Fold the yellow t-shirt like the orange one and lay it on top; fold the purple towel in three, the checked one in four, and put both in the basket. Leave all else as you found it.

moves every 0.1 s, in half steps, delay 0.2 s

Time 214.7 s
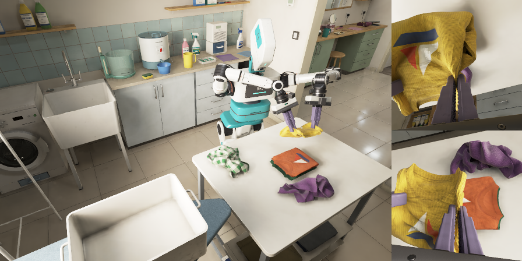C535 R629684512538585463409528470007e531615557 L659683516491588454598516510005e713640602

R500498500
hold
hold
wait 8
R496502501499510498500 L497502490499510496500
R494504502499518496500 L493504480499522493500
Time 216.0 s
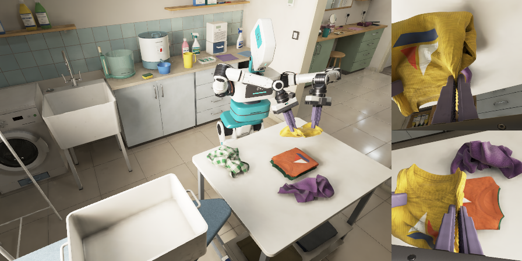C535 R629684512538585463409528470007e532615557 L659683517491588454598516510005e714640602

R493504504498520494500 L492504475499526493500
R493502504496522495500 L494504474499524493500
R491504505497522497500 L494504474498524491500
R493504504499522496500 L492504475496526493500
R493506504496524495500 L488504471495530491500
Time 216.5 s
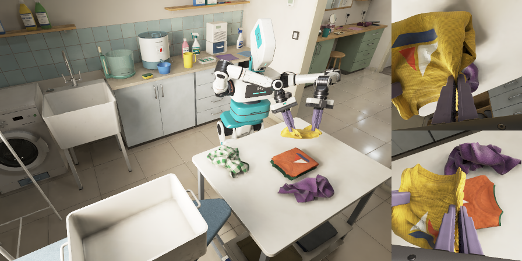C535 R627684512534582455406531485007e533611560 L657685511487589456599510491005e711641599

R495506504493528495500 L485506466494534490500
R495506504492530494500 L482506463494534490500
R495506504494530492500 L482508463494534490500
R497506503493530495500 L481508464492536491500
R500508503492532496500 L478506464489536491500
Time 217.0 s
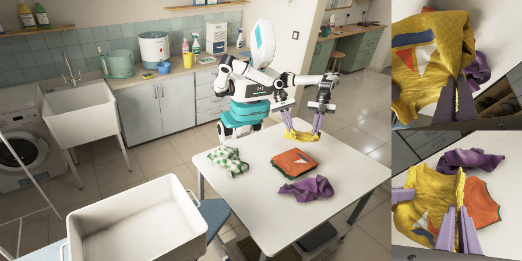C535 R626686513527579444406535504007e539605566 L654686503483589457594501465005e707644593

R501508502492532496500 L477506467489534491500
R501506502492530496500e545504507 L477506467491534492500
R502506499490530498500 L475508466489534493500
R504508499492530499500 L473506468488534495500
R507508499492530499500 L471506472488534495500
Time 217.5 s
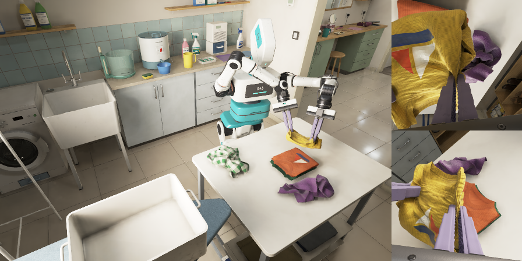C535 R626688514513573433412540527007e552603572 L648688494476587457577490437005e701647586

R506506498492528499500e554520505 L473506473489532493500
R502504499494518499500 L483504483492520496500
L495500494497508500500
hold
R500500500
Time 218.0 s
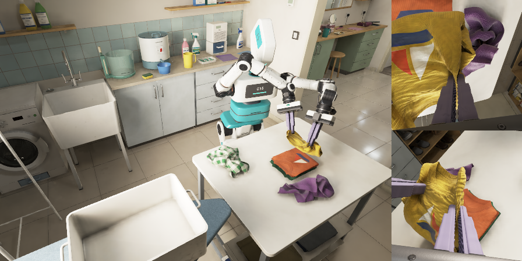C535 R627690513496567426421543544007e565607574 L641690487468584457556481420005e695650581

hold
hold
L500500500
hold
hold
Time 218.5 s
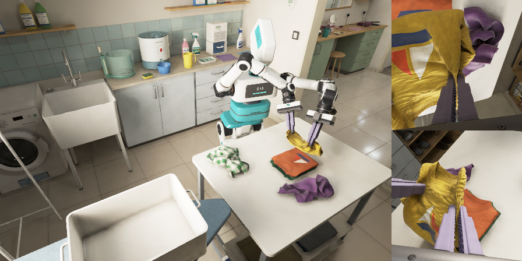C535 R627690513496567426421543544007e565607574 L641690487468584457556481419005e695650581

hold
hold
hold
hold
hold
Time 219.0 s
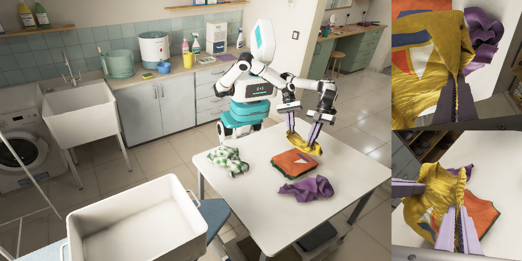C535 R627690513496567426421543544007e565607574 L641690487468584457556481419005e695650581

hold
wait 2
R503510500501502502500e505510488 L504510499500502500500
R508520501e509518480 L508518501
R510524499e512520480 L512524498503502500500
R510522499e510520481 L510524499504502502500
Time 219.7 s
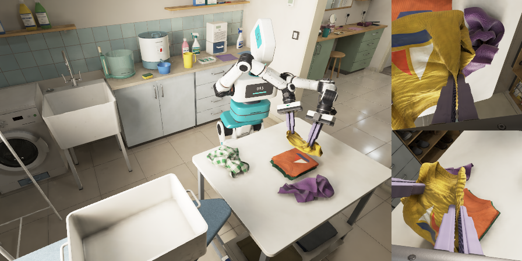C535 R627691513495568426421542544007e566607573 L641691487467584457556481419005e696651581

R508522501503502500500e510522481 L508524501
R508524501e509522480 L510522499501502502500
R506528501e505526475 L506526501
R500530500e501530470 L500530500
R497532500e498530470 L499532498
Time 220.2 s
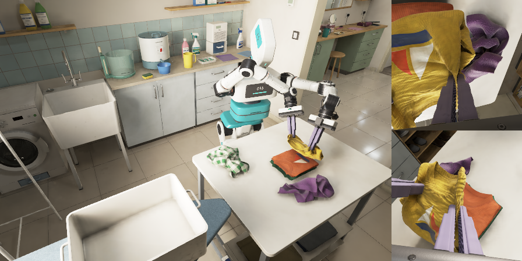C535 R630697513494568427421542545007e568613568 L644697487466585460555483418005e697654581

R497530500e502524477 L499530498
R493528495 L492528496500500497500
R486522493500500497500 L486522493
R482520491502500496500 L482520491502500496500
R482520491503502497500 L482522491
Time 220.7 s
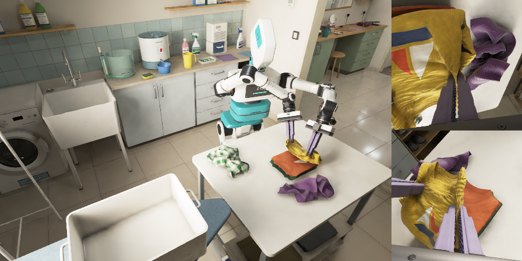C535 R629705512494568427421542545007e568620561 L643705486466585460555483418005e697658581

R482522491503502497500 L484522490502500496500
R484522493 L484520490
R484520493502500496500 L484518490500500497500
R484520493502500496500e479514481 L485520492502500496500
R485520492503500495500e475518476 L486520493502502496500
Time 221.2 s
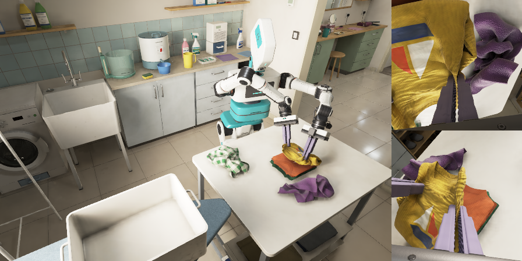C535 R625710510496569428423543546007e565621558 L639710484468587461554483418005e692659577

R485520492e477520475 L485522492502502496500
R485520492503500497500e478520477 L485520492502500496500
R486522493503502495500e476522478 L485522492502500496500
R486524493503502495500e474528475 L486524493503500495500
R488526495503500495500e470536470 L489526493502500493500
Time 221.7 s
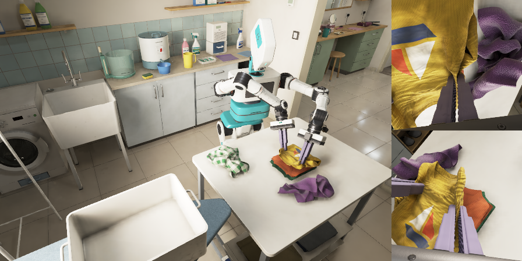C535 R620717508499571430424545547007e559626552 L634716481472589463554483417005e686661574

R488528495503500495500e469542469 L489528493502500493500
R489528493502500493500e470542473 L491528495503500495500
R493518495e482526484 L495518497
hold
L497512500500502500500
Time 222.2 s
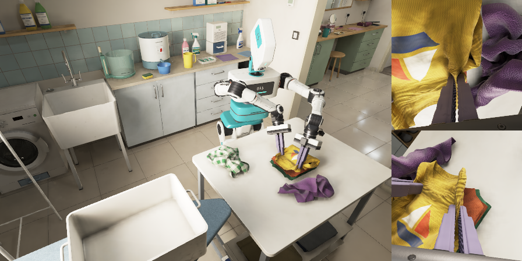C535 R617723506503573431427548548007e551635545 L632722480477591466553482417005e679663571

hold
hold
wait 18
R505496503 L503502503
R511488507501500502512 L509496505501500502514
R506490510 L512496498
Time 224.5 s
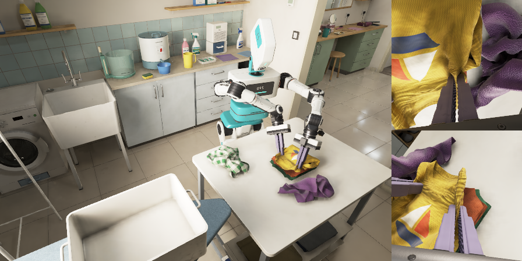C535 R617723506504573431427549548007e550636544 L632722480477591466553482417005e678662571

R497494515500502500524 L512498490500500500526
R491496518 L510492484
R491492520502500499500 L508484485
R494482524 L509476495
R498474525 L509472505
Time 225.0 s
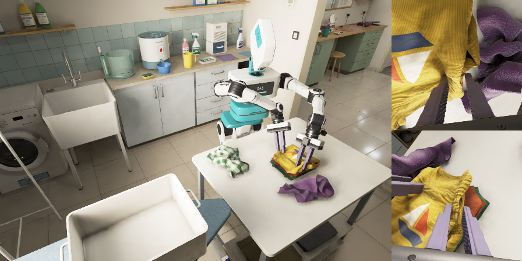C535 R618721509503573431427548548020e551635545 L634721479477591466553483417031e678662571

R499470527 L509470511
R499470527 L507470512
R499470527500500500503 L507468512500500500503
R500472528 L507470512
R501470526e503476516 L509470511
